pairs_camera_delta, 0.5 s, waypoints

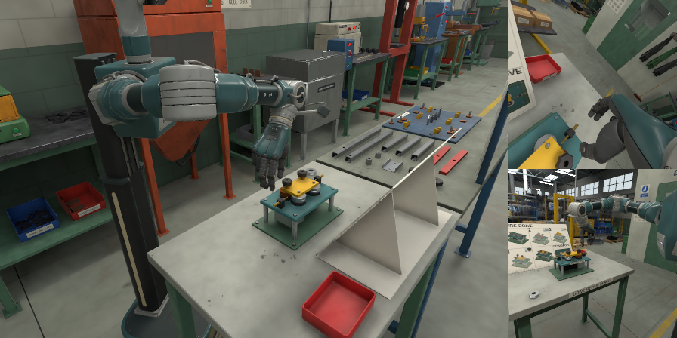R 54 27 801, 2 88 47, -49 42 -77, 49, tips 15 15 124, 23 78 125, 6 79 125, -10 40 66, -21 39 60. Base. Camera 566, -3 -89 -46

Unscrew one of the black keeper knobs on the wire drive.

position x=+39 y=-28 z=+35 rotation rx=+0.4 ry=+15.5 rz=+8.2 grip=-1 thumb thumb_x=+0 thumb_y=+0 thumb_z=+0 index index_x=+0 index_y=-1 index_z=+0 middle middle_x=+0 middle_y=+0 middle_z=+0 ring ring_x=+0 ring_y=+0 ring_z=+0 little little_x=+0 little_y=+1 little_z=+0 | base forward=+0 left=+0 turn_left=+0.0
